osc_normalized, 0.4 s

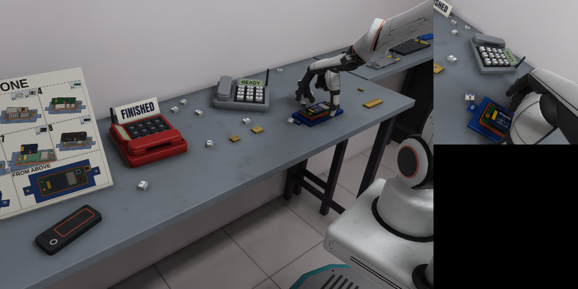R 462 -180 51, 2 8 -100, 99 -15 0, 95, tips 24 1 177, 26 140 178, 7 96 168, -14 57 94, -31 56 85. Base. Camera -55 822 616, 57 -59 -56, -71 -71 2

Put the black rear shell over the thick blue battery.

[0.000, 0.000, 0.000, 0.000, 0.000, 0.000, -1.00, -0.027, -0.009, 0.000, 0.034, 0.001, 0.001, 0.006, 0.075, 0.001, 0.000, 0.000, 0.000, 0.000, 0.000, 0.000, 0.000, 0.000, 0.000]
